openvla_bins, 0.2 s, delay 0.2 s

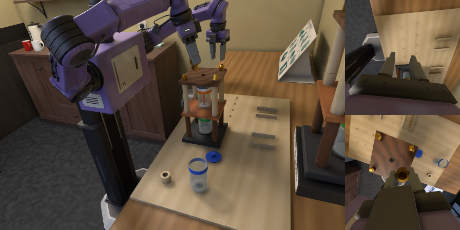R 75 -192 779, 35 78 52, 13 51 -85, 35. L 211 -271 1077, 10 84 53, 79 26 -56, 38. Base. Camera 627, -10 -84 -53

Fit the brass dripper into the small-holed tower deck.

131 139 138 128 128 128 0 128 128 128 128 128 128 103 128 128 128
